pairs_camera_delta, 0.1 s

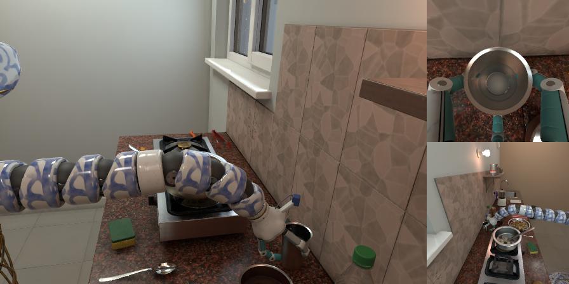R 203 276 796, 61 69 40, -24 63 -74, 71, tips 0 -45 146, 38 23 146, -36 21 146. Camera 1403, 3 -93 -37

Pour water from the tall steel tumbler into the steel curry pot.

position x=-10 y=-3 z=-4 rotation rx=-0.6 ry=-1.0 rz=+2.5 grip=-24 thumb thumb_x=+0 thumb_y=+11 thumb_z=-1 index index_x=-14 index_y=-9 index_z=-3 middle middle_x=+13 middle_y=-8 middle_z=-3
